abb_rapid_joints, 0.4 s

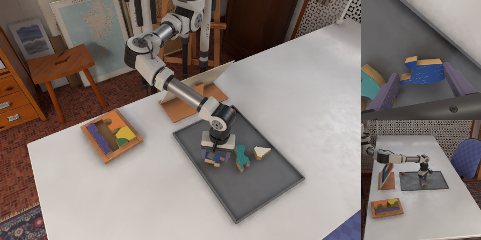R joints 57 97 -103 92 -83 77 65, 776 -114 45, 0 0 -100, -52 -86 0, 73. Torso joints 576. Base. Camera 1191 -417 852, -60 24 -77, 38 93 -1
MoveAbsJ [56.8,97.1,-103.1,92.4,-83.4,76.7,65.1], vmax, fine, tool0;
g_MoveTo 73.4;
Set_torso [575.7];
Set_base [0.0,0.0,0.0];

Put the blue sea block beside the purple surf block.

MoveAbsJ [65.0,99.0,-99.3,96.5,-82.1,80.3,41.1], vmax, fine, tool0;
g_MoveTo 63.8;
Set_torso [576.7];
Set_base [-0.1,-0.1,0.0];
